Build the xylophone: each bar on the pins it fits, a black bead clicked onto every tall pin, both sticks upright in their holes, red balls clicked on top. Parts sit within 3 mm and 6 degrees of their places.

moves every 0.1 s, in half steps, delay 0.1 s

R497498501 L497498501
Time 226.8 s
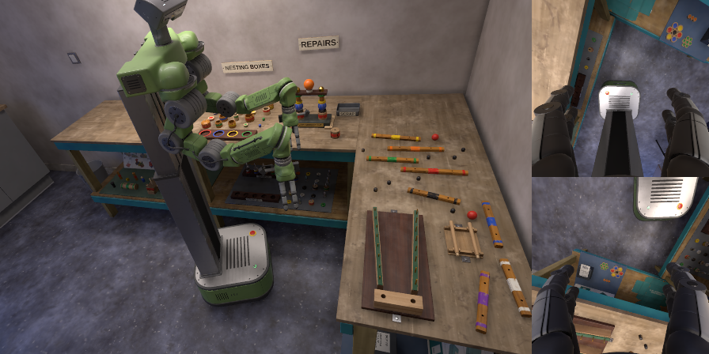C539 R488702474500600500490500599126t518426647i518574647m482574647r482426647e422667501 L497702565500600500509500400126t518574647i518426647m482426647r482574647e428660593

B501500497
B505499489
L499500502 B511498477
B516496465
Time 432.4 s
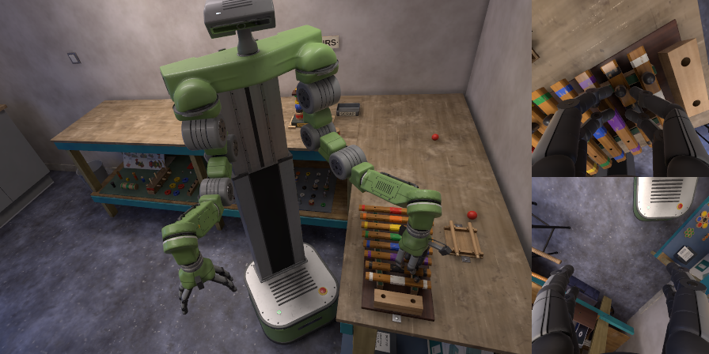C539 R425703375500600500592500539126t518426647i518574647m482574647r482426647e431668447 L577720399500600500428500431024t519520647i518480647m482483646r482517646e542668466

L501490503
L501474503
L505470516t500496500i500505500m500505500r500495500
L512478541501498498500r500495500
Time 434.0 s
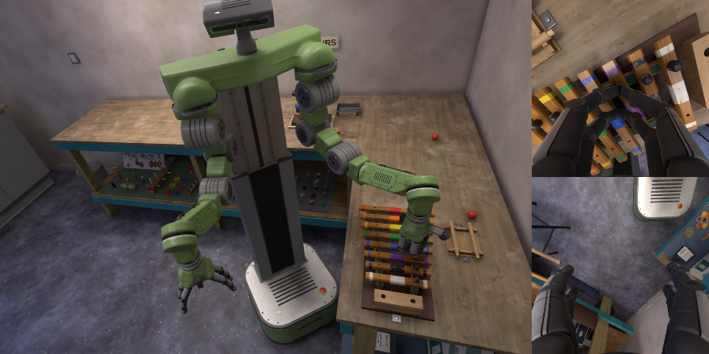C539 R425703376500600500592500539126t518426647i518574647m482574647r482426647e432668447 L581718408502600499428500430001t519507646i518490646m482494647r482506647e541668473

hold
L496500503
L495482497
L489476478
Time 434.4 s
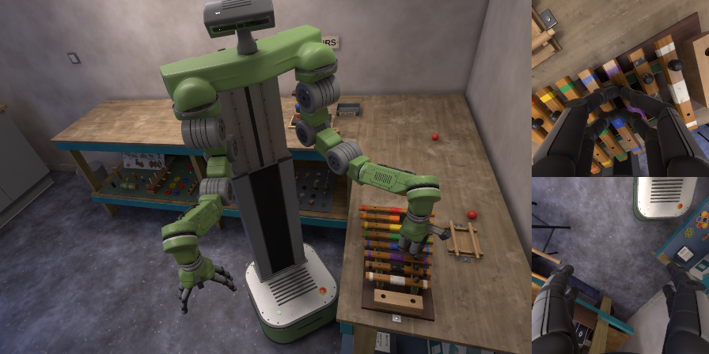C539 R425703376500600500592500539126t518426647i518574647m482574647r482426647e432668447 L581717408501600500429500430000t519506645i518492646m482494647r482506647e541668473

L483480459
L480494457t500496499i500508497m500511495r500489495
L483506464t500495498i500509496m500512494r500488494
L491514479t500494497i500511495m500514493r500486493
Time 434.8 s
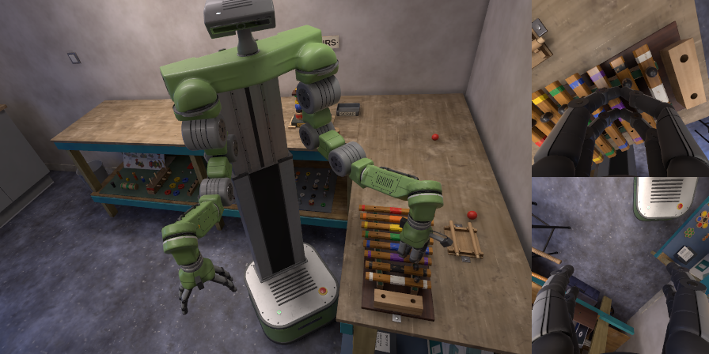C539 R425703375500600500592500539126t518426647i518574647m482574647r482426647e431668447 L578715400500600500428500430000t519506645i518494646m482494647r482506647e542665468

L498520495t500493497i500512494m500515493r500485493
L501524503t500492497i500513494m500516492r500484492
L498530504t500498500i500503499m500507497r500493497
L498528504t499500500i500501501m500505498r500495498
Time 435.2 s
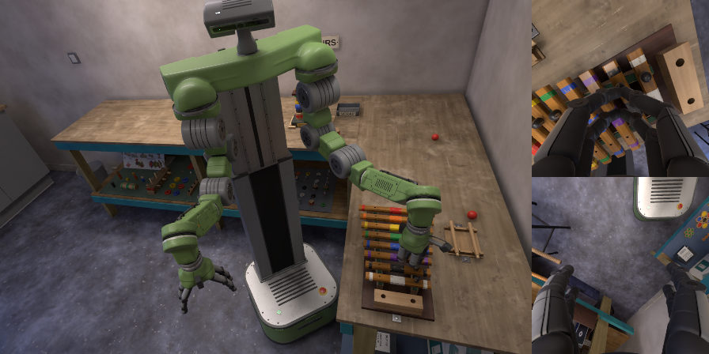C539 R425703376500600500592500539126t518426647i518574647m482574647r482426647e432668447 L577717398501600499429500430000t519506645i518496644m482495647r482506647e542667466

Lt500494497i500508497m500513493r500487493
L499526502t500488493i500516493m500521488r500479488
Lt500486493i500517493m500522487r500477487
L497520501i500518493m500523487r500477487
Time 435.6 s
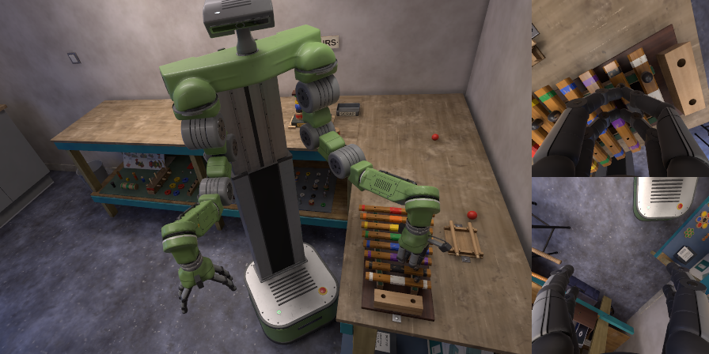C539 R425703376500600500592500540126t518426647i518574647m482574647r482426647e432668447 L577718399502600498429500430000t519507645i518496642m482495646r482505646e542668466

L497502501t500491497i500512498m500517492r500483492
L496484498t500494498i500508499m500513494r500487494
L492480480t500493497i500509497m500514493r500486493
L487482461t500491495i500511495m500516492r500484492
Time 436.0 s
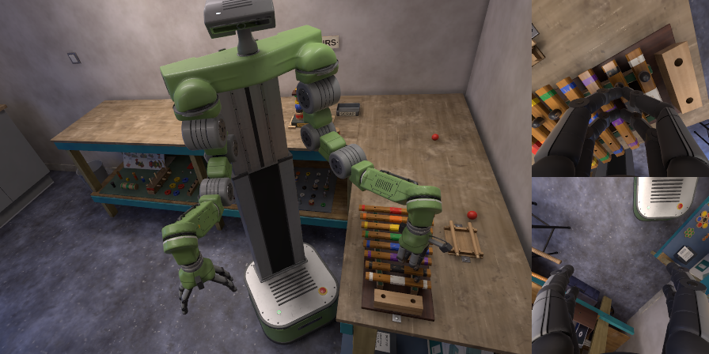C539 R425703375500600500592500539126t518426647i518574647m482574647r482426647e431668447 L577716397500600500428500430000t518507646i518496645m482495647r482506647e542666466

L485492456t500490495i500512494m500517491r500483491
L487504464t500489495i500513494m500518491r500482491
L492514480t500488494i500514493m500519490r500481490
L497520494i500515492m500521489r500479489
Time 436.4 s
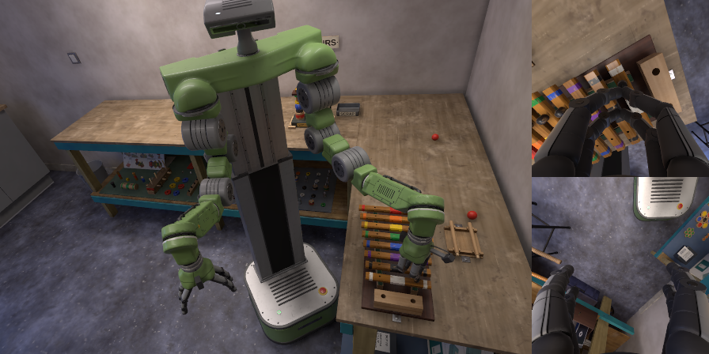C539 R425703375500600500592500539126t518426647i518574647m482574647r482426647e431668447 L574715389500600501428500430000t518507646i518496644m482495647r482505646e543664459

L500522500t500490495i500512494m500517491r500483491
L500528504t500498499i500501500m500507497r500493497
L500528504t500493497i500506499m500513494r500487494
Lt500485492i500515493m500523487r500477487
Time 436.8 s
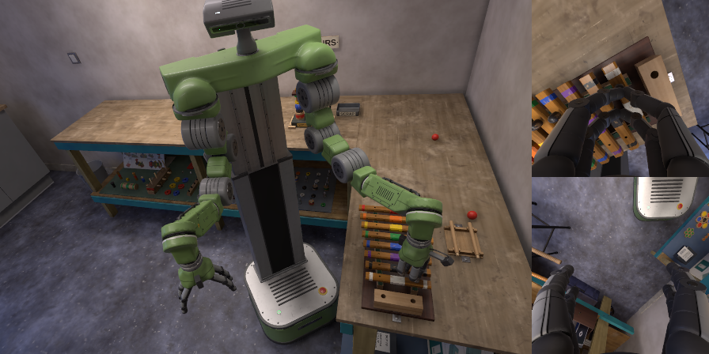C539 R425703376500600500592500539126t518426647i518574647m482574647r482426647e431668447 L574718388501600499428500430000t518509646i518499642m482494647r482506647e543665458

Lt500489494i500509497m500517491r500483491
Lt500493497i500503501m500511495r500489495
Lt500493498i500500502m500509496r500491496
L502524508
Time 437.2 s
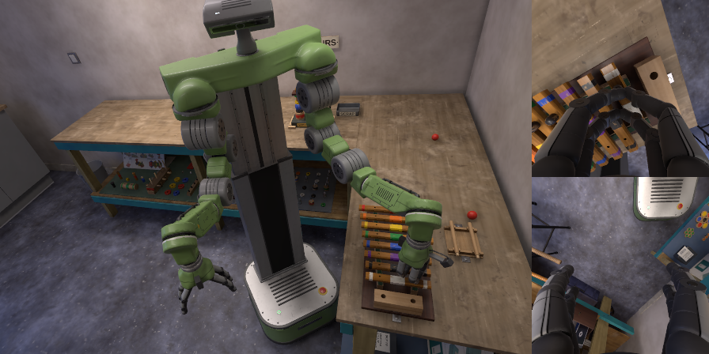C539 R425703375500600500592500539126t518426647i518574647m482574647r482426647e431668447 L574718387501600498428500430000t518510646i518500641m482495647r482506647e543666458

L502528510t500491497i500501502m500511495r500489495
Lt500490496i500502501m500512494r500487494
Lt500489495i500502501m500514493r500486493
Lt500487495i500503501m500515493r500485493
